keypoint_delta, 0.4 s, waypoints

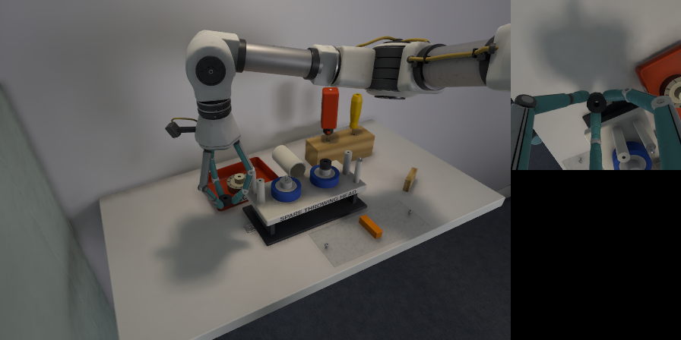R -85 471 558, -1 100 0, 51 0 86, 22, tips 0 -17 199, 15 9 199, -16 9 199. Base. Camera 586, -3 58 81, 100 4 0

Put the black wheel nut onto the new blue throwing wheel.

R582451540515500510490499489t500509498i488493496m512495496 B500500500
